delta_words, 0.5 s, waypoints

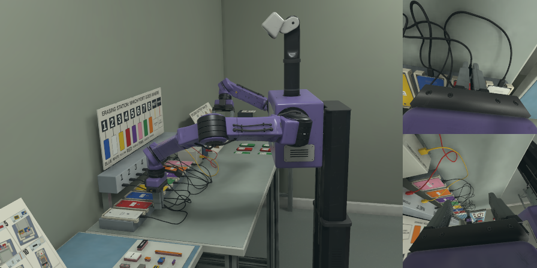R 85 450 2031, -17 82 -54, 96 0 -29, 84. L -196 638 1448, 0 100 0, -29 0 -96, 11. Base. Camera 691, -1 24 97, 100 5 0

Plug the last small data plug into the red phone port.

R right 0 L left 14 away 4 close 11 B500500500
